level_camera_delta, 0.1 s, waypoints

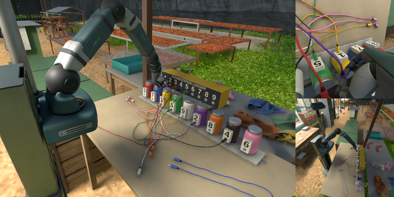R 125 462 1075, 80 59 9, -54 65 54, 0, tips 19 34 107, 19 57 109, 6 40 64. Base. Camera 1540, 0 46 89, 100 0 0

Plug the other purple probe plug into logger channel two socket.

R506500504500500500499t501523485i505478483m500500500 B500500500
